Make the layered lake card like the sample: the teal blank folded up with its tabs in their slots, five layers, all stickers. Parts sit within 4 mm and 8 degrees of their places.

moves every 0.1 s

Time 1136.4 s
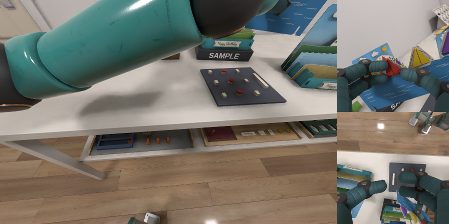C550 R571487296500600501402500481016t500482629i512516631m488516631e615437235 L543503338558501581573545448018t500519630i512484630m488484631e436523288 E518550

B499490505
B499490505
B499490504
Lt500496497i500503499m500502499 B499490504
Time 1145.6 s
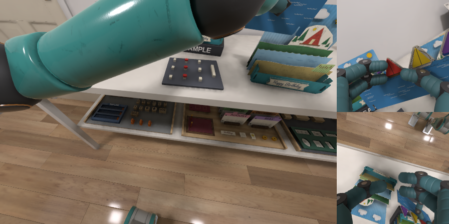C550 R571487296500600501402500481016t500482629i512516631m488516631e615437235 L543503338558501581573545448018t500519629i512485631m488485631e436523288 E518550

B499491504
B499492504
B499493503
B499494503
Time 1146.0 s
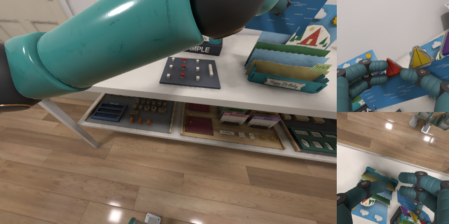C550 R571487296500600501402500481016t500482629i512516631m488516631e615437235 L543503338558501581573545448018t500519629i512485631m488485631e436523287 E518550

B500495502
B500497502
B500498501
hold
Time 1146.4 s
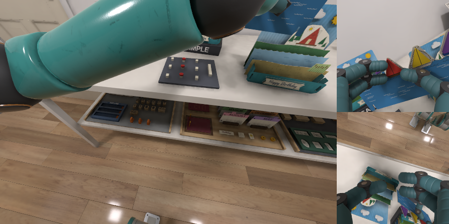C550 R571487296500600501402500481016t500482629i512516631m488516631e615437235 L543503338558501581573545448018t500519629i512485631m488485631e436523287 E518550

B500499500
B499498501
B499496502
B499495503
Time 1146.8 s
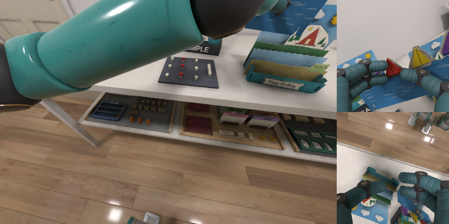C550 R571487296500600501402500481016t500482629i512516631m488516631e615437235 L543503338558501581573545448018t500519629i512485631m488485631e436523287 E518550

B500493503
B499492503
B499492504
B499491505
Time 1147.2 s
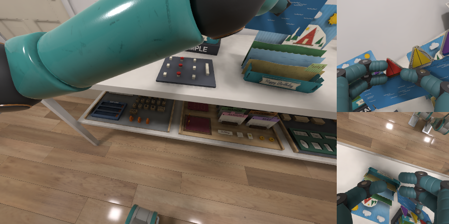C550 R571487296500600501402500481016t500482629i512516631m488516631e615437235 L543503338558501581573545448018t500519629i512485631m488485631e436523288 E518550

B499490505
B499490504
B499490504
B499490505
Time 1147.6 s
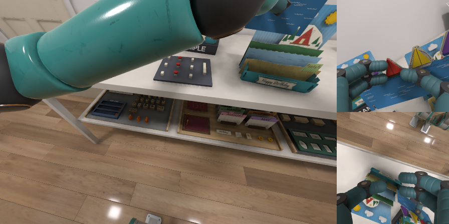C550 R571487296500600501402500481016t500482629i512516631m488516631e615437235 L543503338558501581573545448018t500519629i512485631m488485631e436523288 E518550

B499490505
B499491505
B499491504
B499492504
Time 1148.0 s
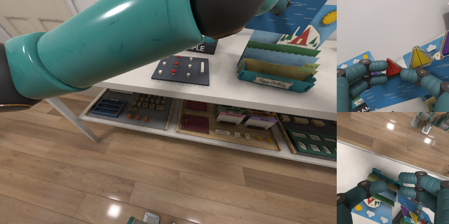C550 R571487296500600501402500481016t500482629i512516631m488516631e615437235 L543503338558501581573545448018t500519629i512485631m488485631e436523287 E518550

B499493503
B499495503
B499496502
B500497501
